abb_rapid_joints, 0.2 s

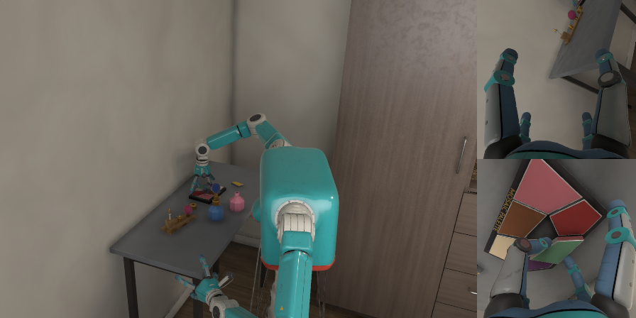R joints 45 89 -64 88 93 -66 43, 409 -565 37, 1 -1 -100, 84 -54 1, 27, tips 0 -18 123, 85 0 117, 0 22 123, -90 0 114. L joints 4 64 -47 123 25 14 89, 345 167 74, 53 -84 -7, -82 -50 -28, 126, tips 0 73 123, 73 0 123, 0 -73 123, -73 0 123. Torso joints 394. Base. Camera 172 1425 1098, 3 -91 -41, -100 -4 2
T_ROB_R: MoveAbsJ [45.5,88.8,-64.3,88.4,93.5,-66.2,43.2], vmax, fine, tool0;
T_ROB_R: g_MoveTo 27.0;
T_ROB_R: Set_thumb [0.0,-18.3,123.2];
T_ROB_R: Set_index [84.7,0.0,116.7];
T_ROB_R: Set_middle [0.0,22.1,123.0];
T_ROB_R: Set_ring [-89.7,0.0,114.1];
T_ROB_L: MoveAbsJ [3.6,64.1,-46.9,123.4,25.4,13.7,88.7], vmax, fine, tool0;
T_ROB_L: g_MoveTo 126.1;
T_ROB_L: Set_thumb [0.0,72.7,123.1];
T_ROB_L: Set_index [72.8,0.0,123.1];
T_ROB_L: Set_middle [0.0,-72.8,123.1];
T_ROB_L: Set_ring [-72.8,0.0,123.1];
Set_torso [394.0];
Set_base [0.0,0.0,0.0];

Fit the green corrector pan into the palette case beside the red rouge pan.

T_ROB_R: MoveAbsJ [45.0,88.3,-64.5,88.1,93.1,-65.6,43.3], vmax, fine, tool0;
T_ROB_R: g_MoveTo 12.3;
T_ROB_R: Set_thumb [0.0,-13.6,121.4];
T_ROB_R: Set_index [84.8,0.0,116.6];
T_ROB_R: Set_middle [0.0,14.9,121.0];
T_ROB_R: Set_ring [-89.6,0.0,114.5];
